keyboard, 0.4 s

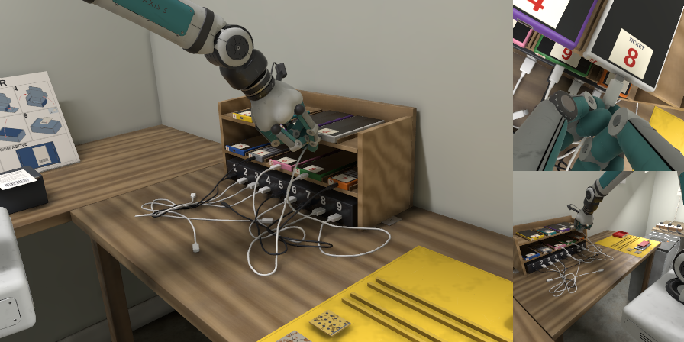R 75 293 934, 52 81 27, 30 13 -95, 4, tips 0 -4 143, -21 7 90, 6 11 148, 13 3 115, 9 -8 116. Base. Camera 459, -2 34 94, 100 7 0

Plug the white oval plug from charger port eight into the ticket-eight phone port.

> d1 r3 k1 q1 l1 x4
